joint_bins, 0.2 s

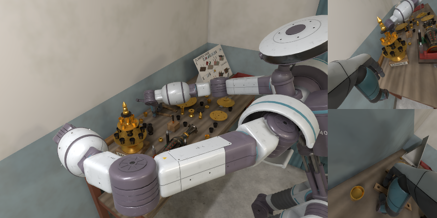R joints 92 12 -77 52 31 -97 112, 926 -144 -1, 2 -3 -100, 29 -95 4, 16, tips 24 33 133, 26 83 135, 9 54 93. L joints -42 111 54 84 129 -51 -53, 744 500 203, 0 0 -100, -64 76 0, 43, tips 21 -26 153, 30 -89 155, 5 -90 155. Torso joints 461. Base. Camera -60 870 983, 56 -62 -56, -77 -63 -7

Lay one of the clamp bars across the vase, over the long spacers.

128 128 128 128 128 128 128 18 128 131 128 128 126 128 128 128 128 128 128 128 128 128 128 128 93 128 128 128 128 128 128 128 128 128 128 128 128 128
